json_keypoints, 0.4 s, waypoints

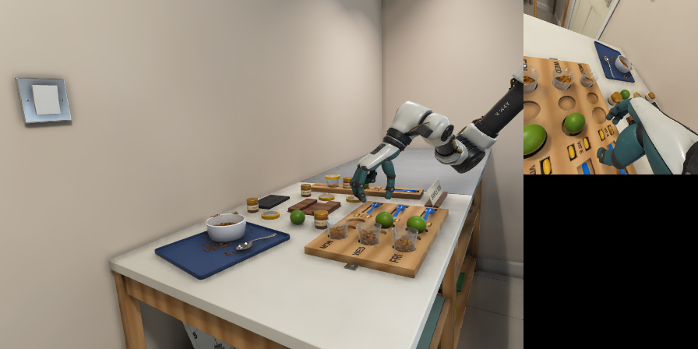R 447 -417 80, -1 0 -100, 85 -52 0, 52, tips 15 14 124, 24 80 126, 6 81 125, -10 40 66, -21 39 59. Base. Camera 1140 135 316, -52 -83 -18, -84 54 -7
{"arm": {"points": [447.7, -417.4, 199.8, 416.4, -398.7, 79.9, 477.7, -436.1, 79.6], "thumb": [14.9, 13.7, 124.3], "index": [24.2, 80.4, 125.9], "middle": [5.8, 80.6, 125.4], "ring": [-9.9, 40.1, 65.9], "little": [-21.3, 39.4, 59.1]}, "base": [0.0, 0.0, 0.000]}

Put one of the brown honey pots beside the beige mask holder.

{"arm": {"points": [440.1, -565.7, 200.6, 411.9, -542.9, 80.7, 467.4, -588.3, 80.5], "thumb": [15.0, 13.4, 124.3], "index": [24.2, 80.3, 125.9], "middle": [5.8, 80.1, 125.5], "ring": [-10.0, 40.0, 65.6], "little": [-21.4, 38.6, 59.8]}, "base": [0.3, 0.1, 0.000]}
